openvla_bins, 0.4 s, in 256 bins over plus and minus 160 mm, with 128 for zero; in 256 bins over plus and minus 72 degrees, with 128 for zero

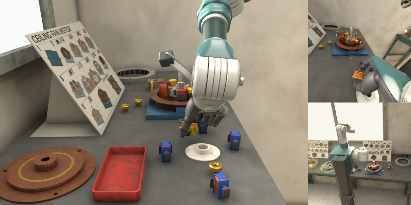R 81 59 674, -32 75 58, 52 -37 77, 19, tips 15 23 124, 16 71 125, 7 44 68, -10 40 61, -21 40 54. Base. Camera 332, -4 -94 -34

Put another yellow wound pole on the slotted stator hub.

122 125 135 117 111 97 12 128 129 127 128 128 128 128 128 126 128 128 127 128 129 126 128 128 128
